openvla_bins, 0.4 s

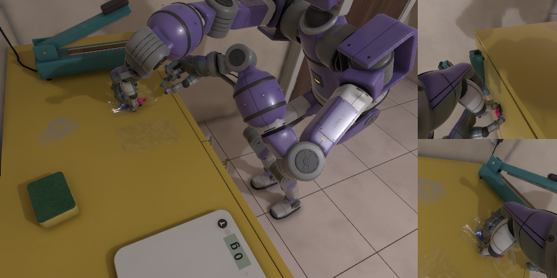R -221 -100 741, -7 69 72, -68 -56 47, 36, tips 15 21 124, 24 72 125, 6 73 125, -10 40 65. L -118 -146 759, -81 58 5, 44 66 -61, 8, tips 15 -31 124, 15 -63 125, 6 -44 75, -10 -40 66. Camera 488, 7 -70 -71

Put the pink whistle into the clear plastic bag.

127 128 128 128 122 122 102 128 126 128 128 130 128 128 129 128 128 128 129 128 128 128 128 128 128 19 128 128 128 128 128 128 128 128 128 128 128 128
